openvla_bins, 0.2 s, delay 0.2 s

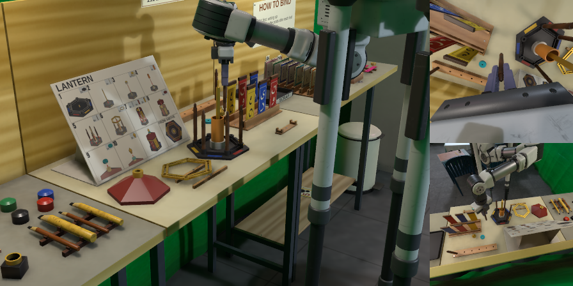R 33 -205 1806, -1 92 38, 4 38 -92, 11. Base. Camera 677, 0 -93 -38

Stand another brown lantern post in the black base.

133 144 114 128 128 128 0 128 128 128
